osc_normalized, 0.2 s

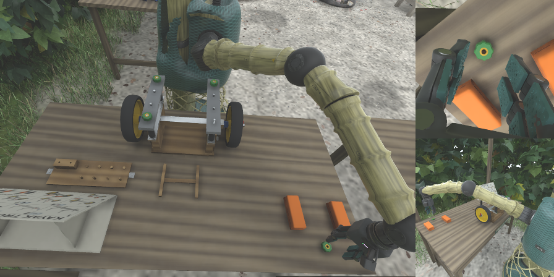R 717 -908 103, 0 0 -100, -81 59 0, 47. Base. Camera 279 -1115 768, -9 57 -82, 96 27 8

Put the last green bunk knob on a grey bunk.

[0.003, 0.025, -0.070, 0.001, 0.000, 0.020, 0.16, 0.000, 0.000, 0.000]
